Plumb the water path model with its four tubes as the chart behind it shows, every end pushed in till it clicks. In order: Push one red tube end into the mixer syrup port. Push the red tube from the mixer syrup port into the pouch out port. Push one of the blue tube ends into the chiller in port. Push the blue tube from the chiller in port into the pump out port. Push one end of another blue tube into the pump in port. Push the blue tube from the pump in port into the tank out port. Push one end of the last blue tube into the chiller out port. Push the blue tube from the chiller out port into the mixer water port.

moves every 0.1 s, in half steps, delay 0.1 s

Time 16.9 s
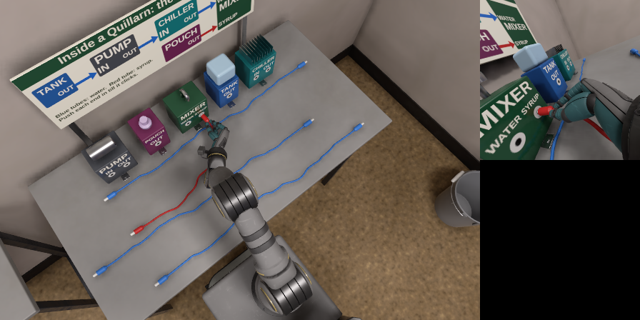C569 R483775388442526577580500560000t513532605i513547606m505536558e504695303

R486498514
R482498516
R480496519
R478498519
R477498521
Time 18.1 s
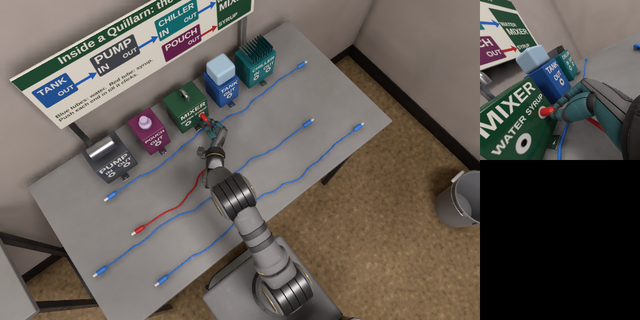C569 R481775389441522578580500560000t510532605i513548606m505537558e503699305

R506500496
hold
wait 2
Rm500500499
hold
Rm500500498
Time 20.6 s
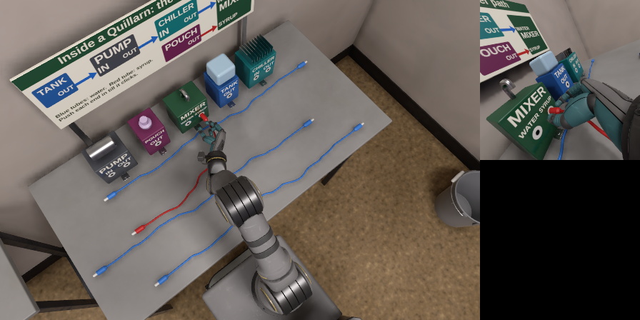C569 R477766378430527566569500573009t513524604i513555605m505536562e508685296

R446480413492450486500
R444486413494450486500
R444492411494450486500
R444498411496450486500
R444500411496450486500
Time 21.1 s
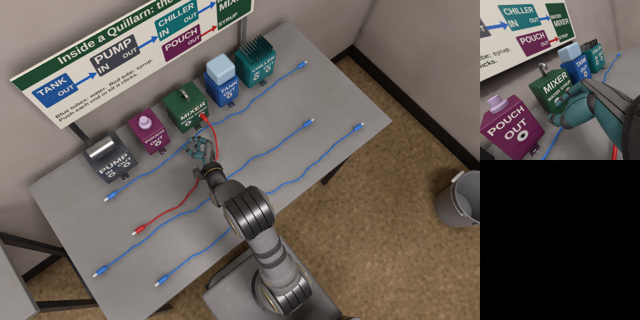C569 R467763362416536541544499590009t513524604i513554605m505536562e511678290

R444500413498450486500
R442500413498450484500
R442500413498450484500
R442500413498450484500
R444498415498450486500
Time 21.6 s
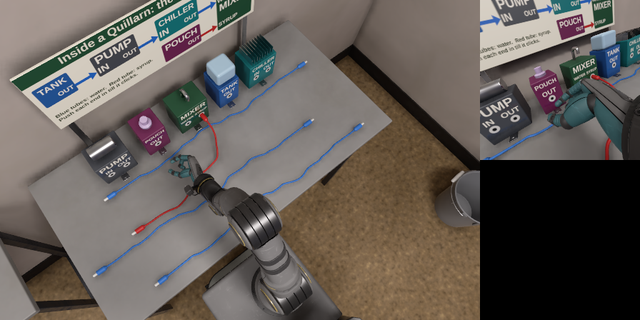C569 R454763343411545510511498599009t513524604i513554605m505536562e513674285

R446498419500450486500
R448496423502450486500
R448494427504450486500
R450492429504450486500
R450490431504450486500
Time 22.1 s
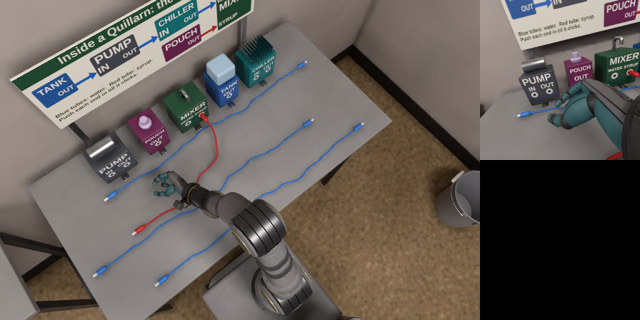C569 R442763324419555478473499596009t513524604i513554605m505536562e515672281

R456492437504454486500
R461492445504460488500
R471496459504470492500
R479496471502478494500
R488498484
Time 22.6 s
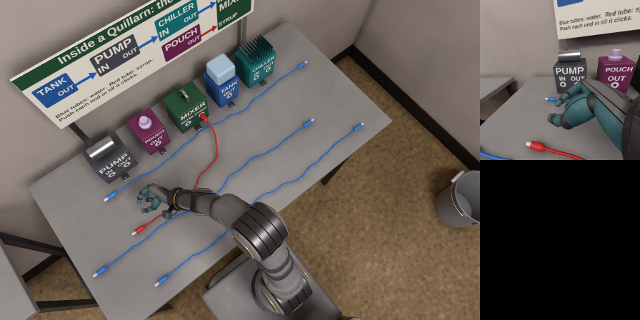C569 R435762313433562460448500586009t513524604i513554605m505536562e515671280

R494498492500494498500
hold
hold
hold
R502508500
R504518498500498500500
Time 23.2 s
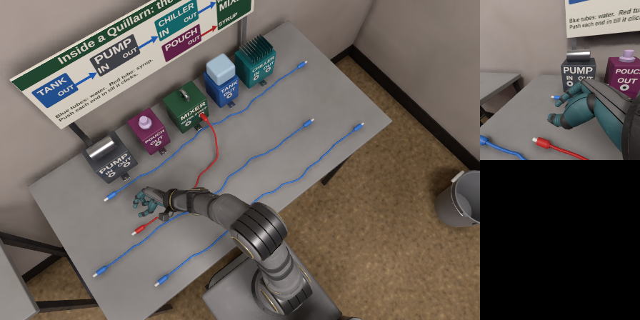C569 R433762310436563456444500583009t513524604i513554605m505536562e515671280

R506536492
R508550488e470520519
R510564484502498500500
R510572482
R510576482502498500500
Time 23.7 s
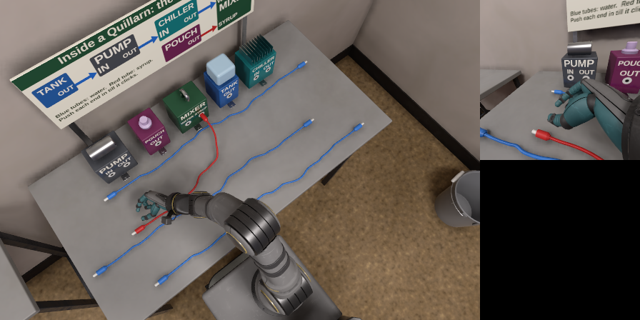C569 R434769309436563456443500582009t513524604i513554605m505536562e511674283

R506574482
R500564484500498500500
R494552484
R492536488
R494524490
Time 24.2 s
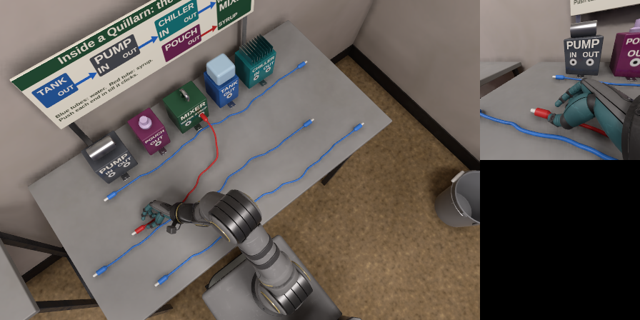C569 R435783305437564455442500581009t513524604i513554605m505536562e503682290

R496512496
hold
Rt499500500
hold
Ri499500500
Rt498500500
R500504500500500498500t499504500i500496500
R500504500
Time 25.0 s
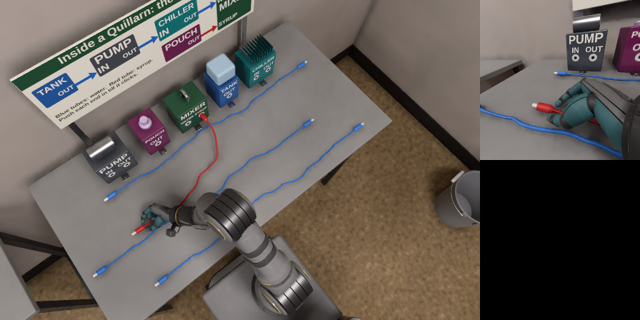C569 R434786304437563455442499581008t514524604i513554605m505536562e501684291

Rt499504500i500495500
Rt499504500i500494500
Rt499504500i500494500
Rt499504500i501493500
Rt499505500i501492499
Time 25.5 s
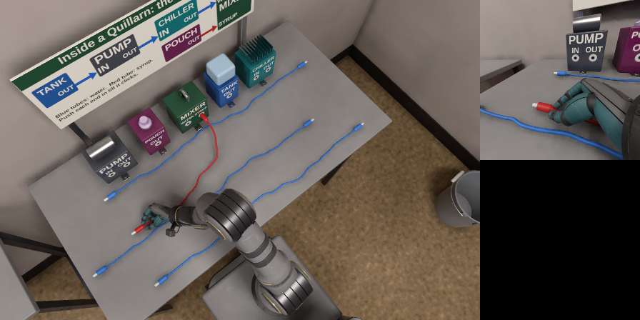C569 R434786304437564455442499581001t514529605i513549606m505536562e501684291

Rt499504499i501492498
Rt500515495i503482493m500500498
Rt501523490i505474488m500500497
R500500500t501524489i505473487
R502492500t501519493i504478491m500500497
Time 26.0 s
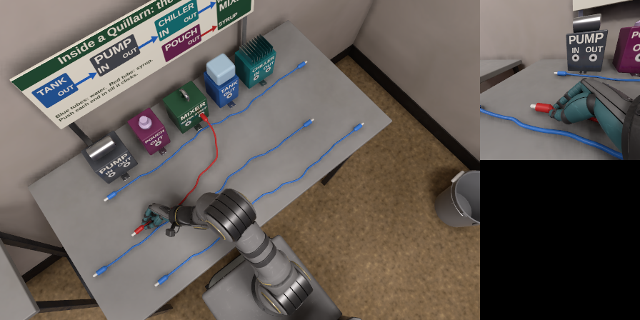C569 R433786304437564455442499581000t514532605i513546606m505536560e501684291

R504480502500502500500t500513495i503484494m500500497
R506464506500506500500t499509497i502489496
R508450514500514500500
R515442520500524500500
R519438528500534500500
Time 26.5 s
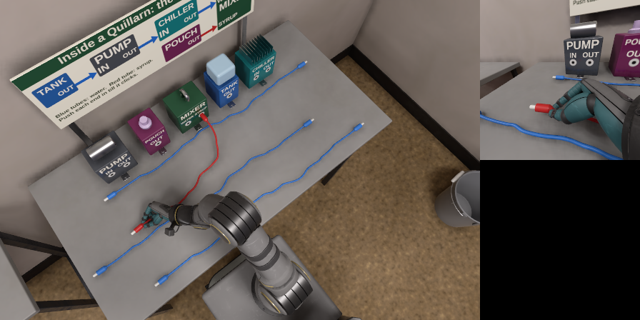C569 R434780305436564458445500584000t514531605i514547606m505536557e504681288

R523440535500542498500
R527444541500546498500
R529452543500548498500m500500501
R531462547500550500500
R531476551500550500500
